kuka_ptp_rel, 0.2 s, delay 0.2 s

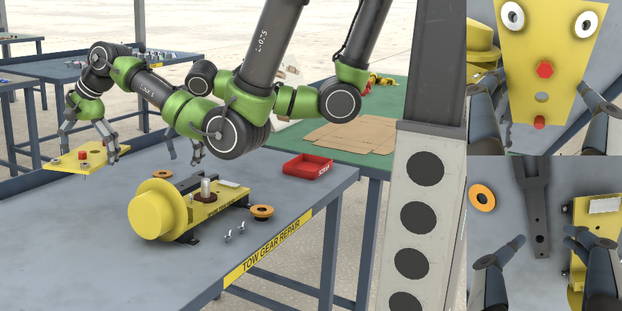R joints -26 8 95 -20 -69 -153, 542 -40 110, -1 -5 -100, -100 1 1, 58, tips 0 -38 146, 12 37 147, -12 38 147. L joints -1 14 99 -13 -74 -161, 607 234 177, 0 0 -100, 95 31 0, 104, tips 0 59 145, 12 -62 147, -12 -62 147. Torso joints 738. Base. Camera -292 1001 565, 52 -79 -32, -84 -55 2

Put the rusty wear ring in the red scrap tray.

R: PTP_REL {A1 -6.00, A2 -3.00, A3 3.22, A4 -2.83, A5 -2.20, A6 5.65}
L: PTP_REL {A1 0.00, A2 0.07, A3 -0.15, A4 0.00, A5 0.05, A6 0.01}
L: GRIP(90.0)
